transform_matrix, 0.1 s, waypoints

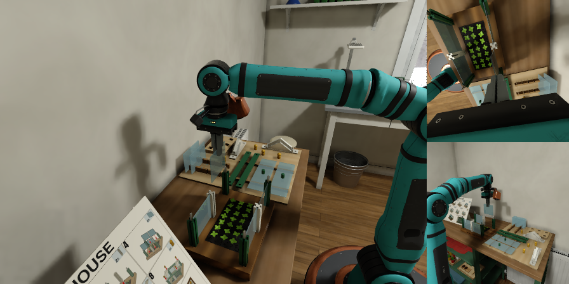R 638 95 246, 0 0 -100, 100 -10 0, 2. Camera 423 697 620, 31 -83 -47, -94 -33 -4
matrix: 0.100 0.995 -0.001 0.638 0.995 -0.100 0.005 0.095 0.004 -0.002 -1.000 0.246; gripper: 0.002

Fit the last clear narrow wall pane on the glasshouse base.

matrix: 0.099 0.995 -0.004 0.638 0.995 -0.098 0.008 0.097 0.008 -0.004 -1.000 0.224; gripper: 0.000
